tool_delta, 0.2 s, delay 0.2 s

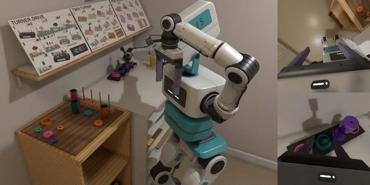R -158 826 1950, -36 77 54, 83 0 55, 76. L 120 451 891, 0 100 0, -42 0 91, 128. Base. Camera 876, 0 48 88, 100 0 0

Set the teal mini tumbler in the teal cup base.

R507498477500501499500 L500500500 B500500500
